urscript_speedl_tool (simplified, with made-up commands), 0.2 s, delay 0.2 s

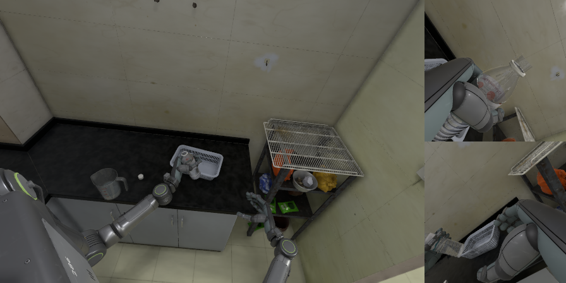R 241 830 476, -84 23 49, 48 -8 87, 94, tips 18 0 148, 25 112 149, 5 112 149, -15 113 145, -32 110 129. L 2 756 680, 89 -14 42, 42 -6 -91, 5, tips 15 -35 146, 25 -62 148, 5 -54 146, -14 -64 143, -33 -81 129. Camera 1038, 7 68 73, 99 -10 0

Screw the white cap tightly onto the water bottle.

right: speedl(in_tool([0.019, 0.069, -0.031, -0.18, -0.02, 0.01]), a=5)
right: rq_move(44)
right: set_thumb([0.000, 0.000, 0.000])
right: set_index([0.000, 0.000, 0.000])
right: set_middle([0.000, 0.000, 0.000])
right: set_ring([0.000, 0.000, 0.000])
right: set_little([0.000, 0.000, 0.000])
left: speedl(in_tool([0.005, 0.104, 0.155, -0.70, -0.07, 0.13]), a=5)
left: rq_move(255)
left: set_thumb([0.000, 0.000, 0.000])
left: set_index([0.000, 0.000, 0.000])
left: set_middle([0.000, 0.000, 0.000])
left: set_ring([0.000, 0.000, 0.000])
left: set_little([0.000, 0.000, 0.000])
